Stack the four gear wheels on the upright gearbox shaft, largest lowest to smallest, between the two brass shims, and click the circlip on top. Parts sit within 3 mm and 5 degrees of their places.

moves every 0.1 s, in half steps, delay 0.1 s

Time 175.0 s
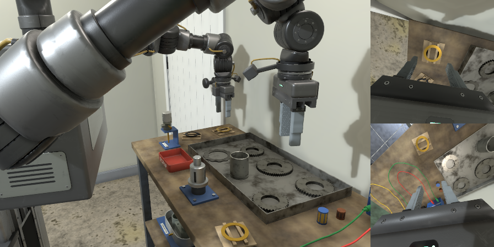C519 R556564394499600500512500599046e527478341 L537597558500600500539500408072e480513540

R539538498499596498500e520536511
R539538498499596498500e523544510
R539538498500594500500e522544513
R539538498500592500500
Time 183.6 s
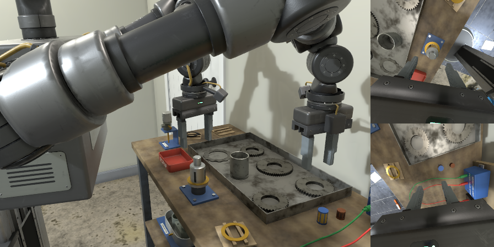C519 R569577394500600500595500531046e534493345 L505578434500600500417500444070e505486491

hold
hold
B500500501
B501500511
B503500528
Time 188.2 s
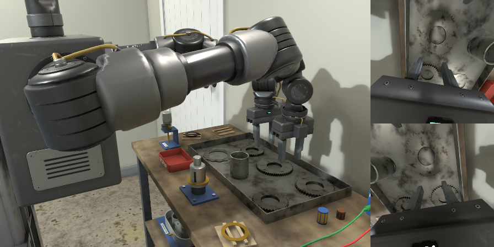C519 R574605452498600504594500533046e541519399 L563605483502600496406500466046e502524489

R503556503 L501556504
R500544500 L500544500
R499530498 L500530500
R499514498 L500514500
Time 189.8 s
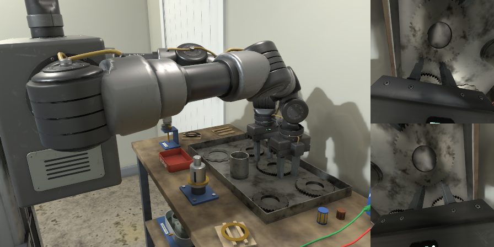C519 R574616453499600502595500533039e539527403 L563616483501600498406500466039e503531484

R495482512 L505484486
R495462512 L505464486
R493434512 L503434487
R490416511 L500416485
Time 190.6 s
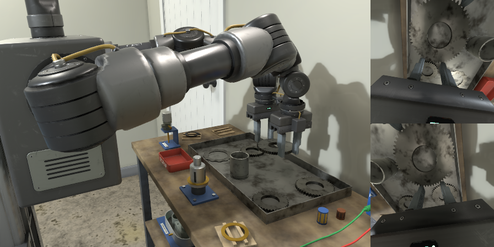C519 R573594452500600502595499533039e541509398 L562594482501600498406500466039e501515491

R418458472e530444426 L430458446e463458580
R403464464e526450425 L415464438e461448570
R394470460e521464432 L405470432e461442554
R392472460e518474442 L405472432e464438536
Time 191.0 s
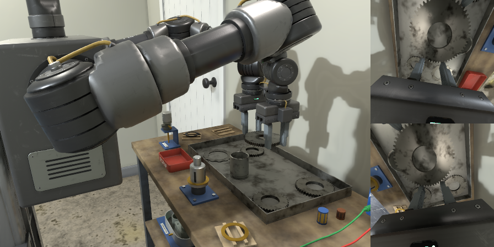C519 R557587444500600502595499532039e546499382 L546587474501600499406501466039e493505506

R394474460e506464453 L405474432e466432521
R394478460e498460463 L405478432e472436510
R392482460e499472471 L403482433e479458508
R392486460e501484479 L403486433e487478506
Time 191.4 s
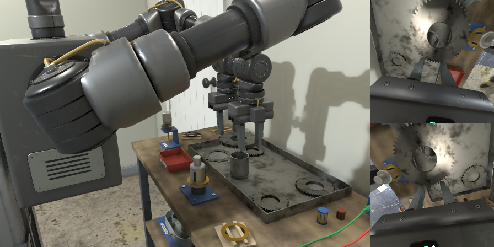C519 R536583433501600502595499532039e547492374 L525583463501600499406501466039e488493508

R395492462e499488488 L406492434e494488502
R399494463 L410496435e500492492
R416500473 L427502445e505498488
R440508485 L451508457
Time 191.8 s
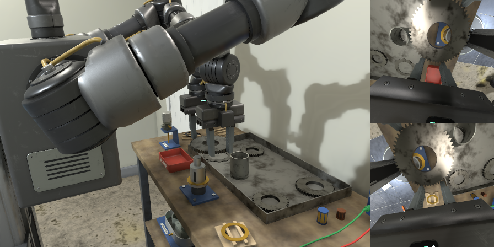C519 R516583422501600502595499532039e546490374 L505583452501600499406501466039e487490506

R467508499 L478508471
R484504508 L495504481
R491498513 L502498485
hold
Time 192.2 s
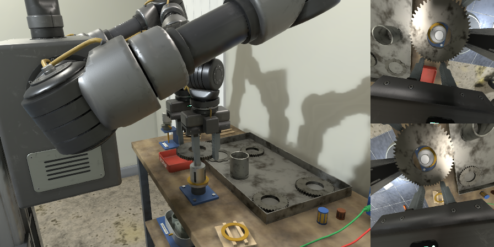C519 R511584420500600502595499532039e546491375 L500585450501600499406500466039e488491505

hold
hold
hold
R493516512 L504516484
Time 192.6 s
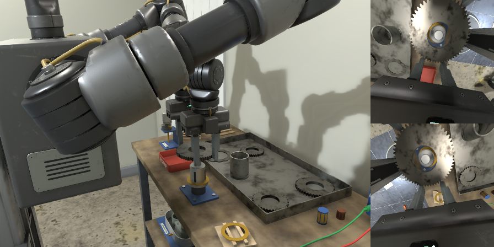C519 R511584419500600501595500532039e546491375 L500584449500600499406500466039e488491505

R493536512 L504536484
R495542512 L506542484
R495536514 L507536486
R493532512 L504532484
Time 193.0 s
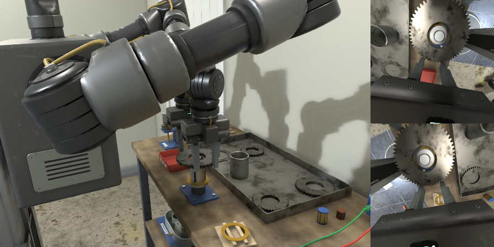C519 R511592419500600501595500532039e548498377 L500592449500600499406500466039e492498505

R491532513 L502532485
R493540512 L505540486
R495546512 L505546486
R495540512 L505540486
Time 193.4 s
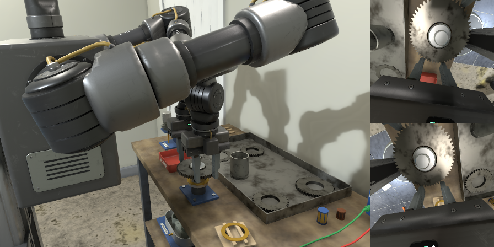C519 R511601419500600502595500532039e549506380 L500600449500600499406500466040e494506504

R493526512 L505526486
R493510512 L505510486
hold
hold
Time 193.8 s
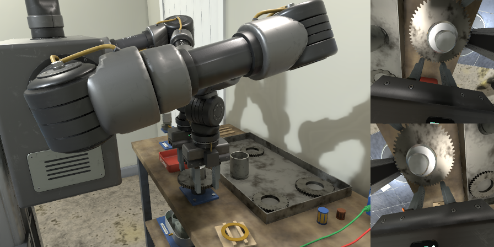C519 R511605419500600502595499532039e550509380 L500605449501600499406500466039e495509504

R498500501505498503507 L499500498493500498507e493498512
R502496491 L496494507
R501476489e504476476 L496472509
R505454495501498502540e496454478 L500448508498500501540
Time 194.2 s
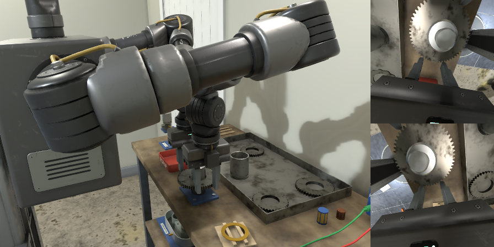C519 R511605418499600503594500533046e550508378 L499605450502600497406500466046e493507507

R517442502500494500540 L520442520501494502540
R540444510499486498540 L543450538501484502536
R573466518499474496535 L570472562501476502500
R600490525497462497500 L591490579501470502500
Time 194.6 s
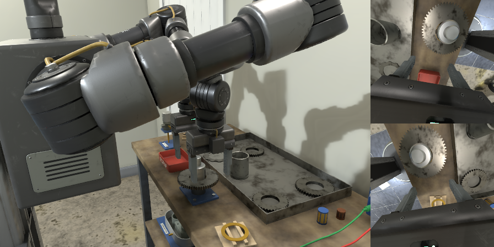C519 R517593419500600504591499540096e550499371 L506593456501600497409500459090e488500513

R613502528497458495500 L597502586502468501500e487502522
R617502527497458495500 L597502586502468501500
R614498525497458495500e497494505 L595498584502468499500
R612498524497458495500e493492514 L592500583504468499500
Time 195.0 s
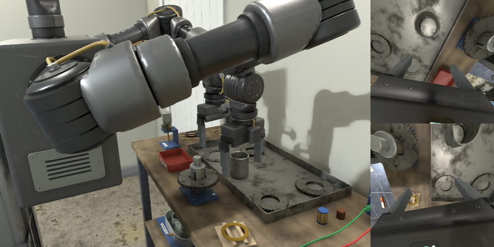C519 R541593425502600501575498566109e551499369 L527593474500600497421498439096e486502516

R613498528496458493500e492498525 L597500584504468499500
R613502530496458493500e489502536 L597502584504468501500
R617502527496458493500e485502545 L594504581504468501500
R615500527497458495500 L584510573504470499500
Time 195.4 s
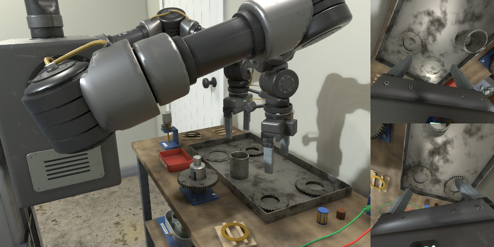C519 R565593430505600499551498586109e548499377 L547593492499600499437499422096e492506508

R606504526497458495500 L557522549501480498500
R593512523497462495500e487548559 L529534523
R560522517497476495500e494556541 L510526508502498499500
R527532509
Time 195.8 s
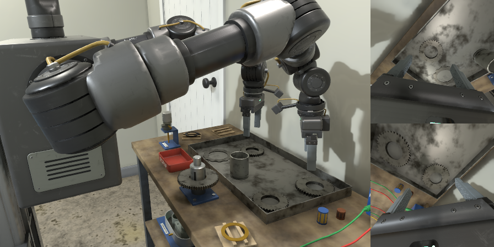C519 R586595435507600498525500597109e546508388 L557598500499600499447499415096e497513501

R509524502 L501500498
hold
hold
hold
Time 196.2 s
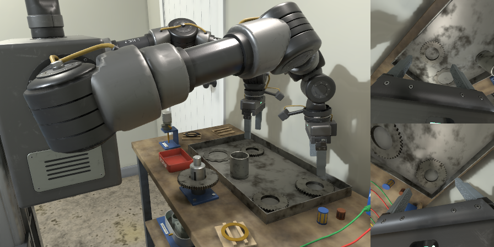C519 R588598435509600498523500597109e546510389 L557599500500600500447500415096e497513501

hold
hold
hold
R499522498
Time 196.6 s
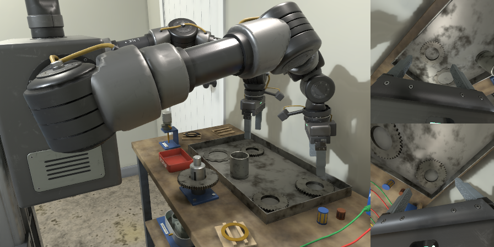C519 R588599435509600498523500597109e546510389 L557599500500600500447500415096e497513501

R499546498500498500500
R499554498
R500544500
R500540500
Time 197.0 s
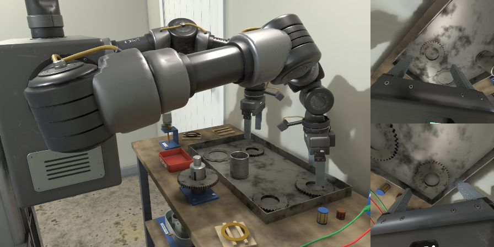C519 R588608435509600498523500597109e547517390 L558599500500600500447500415096e497513501

R498540501e504540501
R500534500
R500530500
R500516500
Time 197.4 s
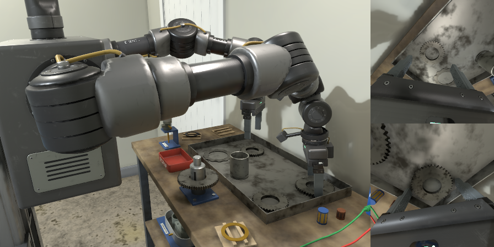C519 R588616435509600498523500597109e547524391 L557599500500600500447500415096e497513501

R498506501
hold
hold
R500500500500500500480
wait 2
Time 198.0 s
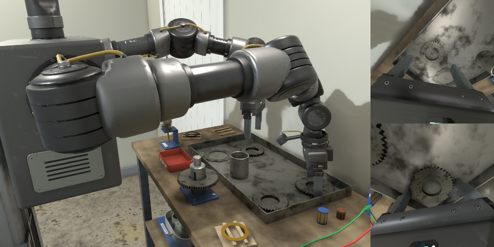C519 R588617435509600498523500597109e547524391 L557599500500600500447500415096e497513501

hold
hold
hold
R500494500
R500474500
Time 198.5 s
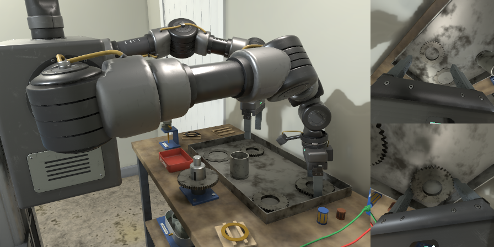C519 R588617435509600498522500597102e547524391 L557599500500600500447500415096e497513501

R498446501
R487424499
R471414499
R435426497
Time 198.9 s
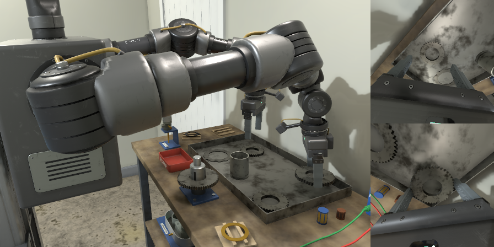C519 R586603435509600498523500597102e548514387 L558599500499600500447500415096e497513501

R402448497
R383464496501500502500e508458461
R379468497e496448478
R375470496e490450492
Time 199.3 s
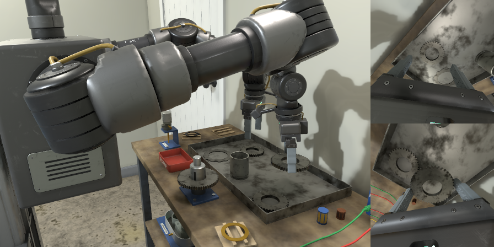C519 R563595435509600499523499597102e549504379 L558599500499600500447500415096e497513501

R375472496e486460504
R375472498e477454516
R377472497e473456524
R377472496e473466530
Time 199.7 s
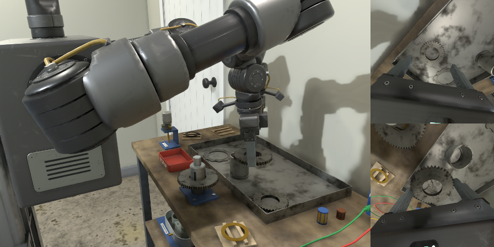C519 R537589435509600498523499597102e545494382 L557599500499600500447500415096e497513501

R375472496e470474537
R379474497e466474542
R387478497e462476545
R417492497
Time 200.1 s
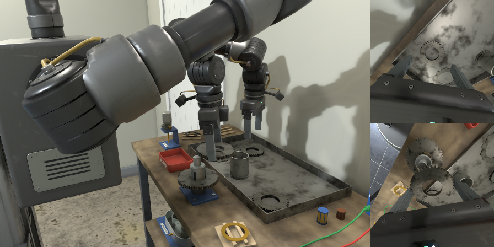C519 R512584434509600498523499597102e538489390 L557599500499600500447500415096e497513501

R448508499
R477510500
R494504500
hold
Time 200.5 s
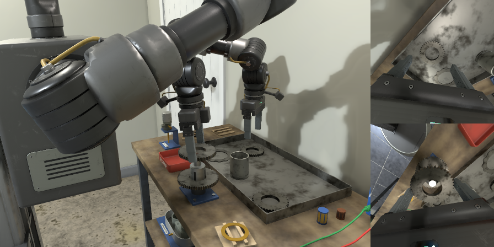C519 R506585434508600498523500597102e536490394 L558599500499600500447500415096e497513501

hold
hold
R498496501
hold
hold
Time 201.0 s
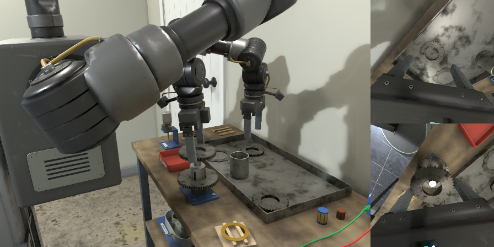C519 R505585434508600498523500597102e536490394 L557599500500600500447500415096e497513501

hold
R498520501
R499542502499500498500
R499544502
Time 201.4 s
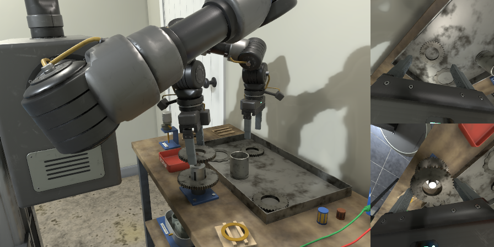C519 R505590434509600498523500597102e536494396 L557599500500600500447500415096e497513501

R501534502
R498536499
R497538497
R500540500
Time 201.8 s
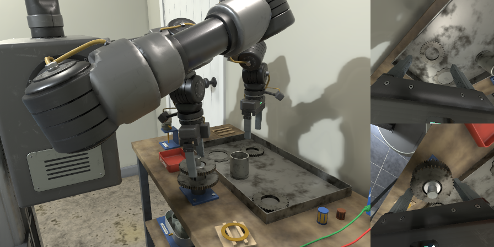C519 R505599434509600498523500597102e537501399 L557599500500600500447500415096e497513501

R500532500
R500518500
hold
hold
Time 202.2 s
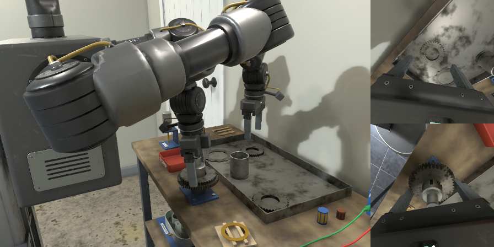C519 R505603434509600498523500597102e538504400 L557599500500600500447500415096e497513501

hold
R500500500500500500510
hold
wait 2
R499496498
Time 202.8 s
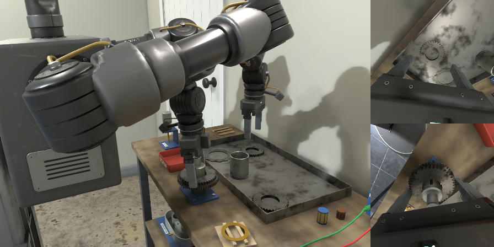C519 R505603434509600498523500597110e538505400 L557599500500600500447500415096e497513501

R498476499
R500450500500500500490e493454487
R504430499
R515424494
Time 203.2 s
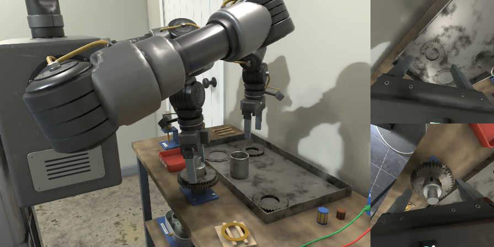C519 R506596434509600498523500597110e537496398 L557599500499600500447500415096e497513501

R545452484501504502500
R580484475502506506500
R605508466502508508500
R613516464502508506500
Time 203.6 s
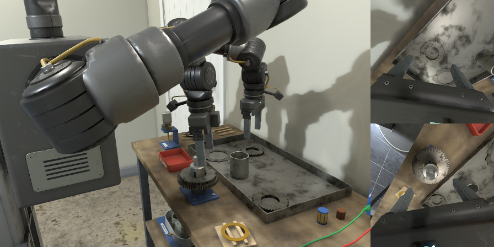C519 R517588431506600499525500597100e544494382 L557599501500600500447500415096e497513501

R613516464501508504500e539518419
R611516464501508504500e530514426
R603518466502508506500
R592524471501506504500
